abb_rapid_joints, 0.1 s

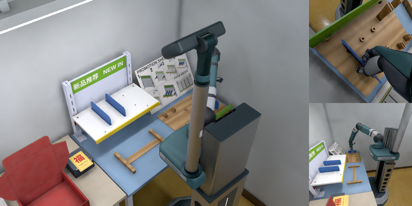R joints 48 64 80 36 -149, 426 -456 43, 11 -59 -80, -15 78 -61, 3, tips 16 46 122, 22 63 90, 5 65 93. Torso joints 706. Base. Camera -626 809 1466, 58 -45 -68, -62 -79 0
MoveAbsJ [48.3,63.6,79.9,36.2,-149.0], vmax, fine, tool0;
g_MoveTo 3.3;
Set_thumb [16.5,45.6,122.3];
Set_index [22.4,62.9,90.0];
Set_middle [4.7,64.8,93.5];
Set_torso [706.1];
Set_base [0.0,0.0,0.0];

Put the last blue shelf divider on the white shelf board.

MoveAbsJ [48.3,63.6,80.0,36.1,-149.1], vmax, fine, tool0;
g_MoveTo 0.0;
Set_thumb [19.5,61.6,114.3];
Set_middle [4.7,64.9,93.4];
